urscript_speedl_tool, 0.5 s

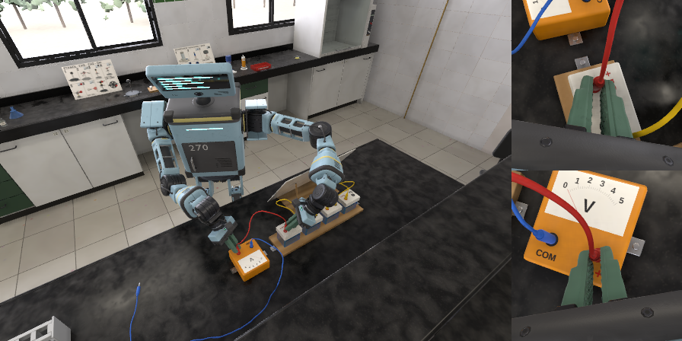R -103 877 594, 47 84 -26, -49 0 -87, 10. L 108 834 664, -61 79 -3, -5 0 100, 10. Base. Camera 956, -2 63 78, 100 3 0

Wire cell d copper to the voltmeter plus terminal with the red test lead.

speedl(in_tool([-0.007, 0.000, 0.016, 0.00, 0.00, 0.00]), a=5) # right
rq_move(255) # right
speedl(in_tool([-0.008, 0.000, 0.014, 0.00, 0.00, 0.00]), a=5) # left
rq_move(255) # left
set_base([0.000, 0.000, 0.000])
